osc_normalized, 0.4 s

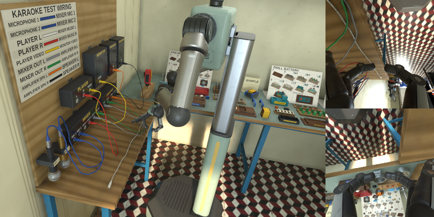R 275 -212 93, 10 -41 -91, 99 8 7, 18, tips 0 -19 129, 23 101 131, 0 17 130, -23 98 133. L 256 201 94, 12 43 -90, -99 15 -5, 19, tips 0 19 129, 23 -102 129, 0 -17 131, -23 -103 129. Base. Camera -125 1200 821, 27 -84 -48, -93 -35 9

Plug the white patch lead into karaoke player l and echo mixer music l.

[0.001, 0.022, 0.005, 0.000, 0.000, 0.000, 0.72, 0.000, 0.000, 0.000, 0.000, 0.000, 0.000, 0.000, 0.000, 0.000, 0.000, 0.000, 0.000, 0.001, 0.022, -0.005, -0.006, 0.000, 0.000, 0.70, 0.000, 0.000, 0.000, 0.000, 0.000, 0.000, 0.000, 0.000, 0.000, 0.000, 0.000, 0.000, -0.076, 0.614, 0.236]
